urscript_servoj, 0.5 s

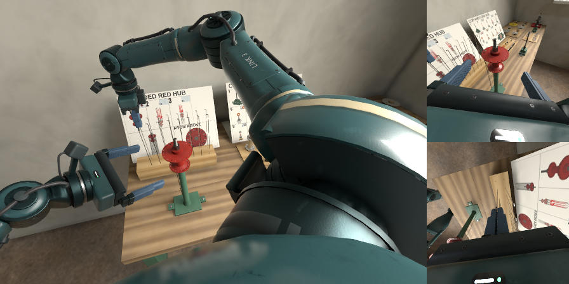R joints 105 41 -122 66 110 -76 -30, 572 -335 279, 0 0 -100, 77 -64 0, 2. L joints 79 12 -98 93 -44 20 -75, 373 -209 314, -17 -92 -34, -94 25 -21, 110. Torso joints 485. Base. Head -55 43. Camera 76 -68 659, 42 -60 -68, -82 -57 0
servoj([1.8383, 0.7081, -2.1215, 1.1597, 1.9120, -1.3189, -0.5209]) # right
rq_move(251) # right
servoj([1.3750, 0.2068, -1.7081, 1.6177, -0.7733, 0.3543, -1.3042]) # left
rq_move(0) # left
set_torso([0.485])
set_base([0.000, 0.000, 0.0000])
set_head([-0.9652, 0.7498])

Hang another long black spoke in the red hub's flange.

servoj([1.8702, 0.7089, -2.1048, 1.1568, 1.9157, -1.3644, -0.5218]) # right
rq_move(254) # right
set_base([0.000, 0.000, -0.0001])
set_head([-0.9636, 0.7497])
